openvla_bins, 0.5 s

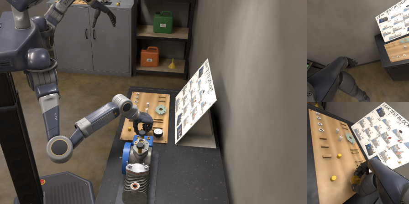R -53 140 1359, -4 84 55, 81 -29 50, 21, tips 15 25 124, 24 62 125, 7 61 125, -9 40 61, -21 40 55. L -280 -437 1618, -4 84 55, -95 14 -29, 96, tips 15 12 123, 21 -106 124, 4 -106 125, -13 -107 122, -28 -104 102. Base. Camera 887, 4 -84 -55

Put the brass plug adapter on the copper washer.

128 119 122 128 128 128 18 128 128 128 128 128 128 128 128 128 127 128 126 127 129 125 128 128 128 128 128 128 255 128 128 128 128 128 128 128 128 128 128 128 128 128 128 128 128 128 128
